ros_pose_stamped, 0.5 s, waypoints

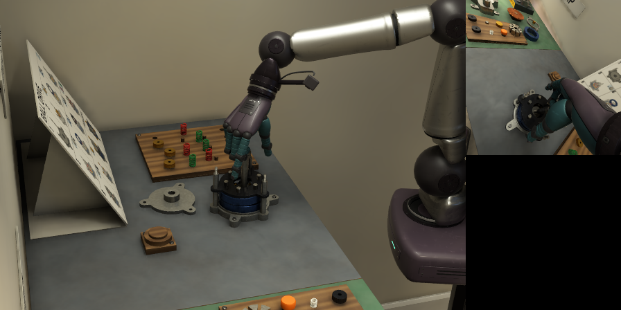R 480 122 98, -5 -1 -100, 56 83 -4, 75, tips 15 -11 123, 16 107 123, 5 49 91, -11 43 88, -21 38 57. Base. Camera 455 1466 844, 4 -88 -48, -100 -6 3
pose: {position: {x: 0.4797, y: 0.1216, z: 0.0977}, orientation: {x: -0.293, y: -0.956, z: 0.012, w: 0.023}}
gripper: {position: 0.0748}
thumb: {thumb_x: 0.0151, thumb_y: -0.0114, thumb_z: 0.1233}
index: {index_x: 0.0161, index_y: 0.1072, index_z: 0.1231}
middle: {middle_x: 0.0051, middle_y: 0.0495, middle_z: 0.0914}
ring: {ring_x: -0.0109, ring_y: 0.0427, ring_z: 0.0881}
little: {little_x: -0.0205, little_y: 0.0383, little_z: 0.0574}
base: {forward: 0.0000, left: 0.0000, turn_left: 0.000}

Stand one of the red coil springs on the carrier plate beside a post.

pose: {position: {x: 0.4782, y: 0.1184, z: 0.0986}, orientation: {x: -0.294, y: -0.955, z: 0.011, w: 0.022}}
gripper: {position: 0.0717}
thumb: {thumb_x: 0.0152, thumb_y: -0.0118, thumb_z: 0.1234}
index: {index_x: 0.0156, index_y: 0.1054, index_z: 0.1234}
middle: {middle_x: 0.0061, middle_y: 0.0434, middle_z: 0.0737}
ring: {ring_x: -0.0101, ring_y: 0.0402, ring_z: 0.0661}
little: {little_x: -0.0215, little_y: 0.0390, little_z: 0.0596}
base: {forward: -0.0001, left: -0.0001, turn_left: -0.001}
